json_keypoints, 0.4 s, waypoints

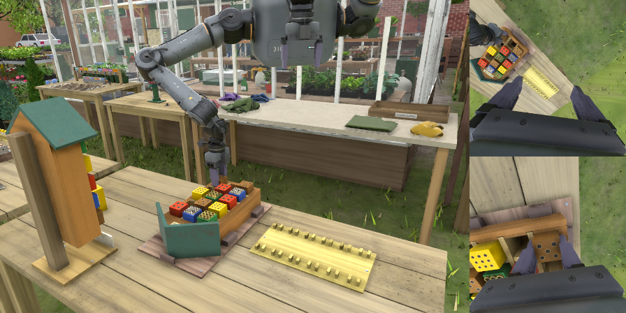R 259 -328 104, 0 0 -100, -82 58 0, 43. L 318 -40 527, 0 0 -100, 0 100 0, 94. Base. Camera 1383 -300 657, -93 3 -38, 5 100 -5
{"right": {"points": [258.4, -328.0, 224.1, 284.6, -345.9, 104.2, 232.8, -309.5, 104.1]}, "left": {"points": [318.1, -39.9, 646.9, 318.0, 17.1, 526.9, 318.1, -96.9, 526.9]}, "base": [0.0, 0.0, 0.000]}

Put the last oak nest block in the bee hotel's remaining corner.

{"right": {"points": [258.1, -328.0, 224.6, 290.8, -350.2, 104.7, 226.7, -305.2, 104.5]}, "left": {"points": [318.1, -39.9, 647.0, 318.0, 17.1, 527.0, 318.1, -96.9, 527.0]}, "base": [0.0, 0.1, 0.000]}
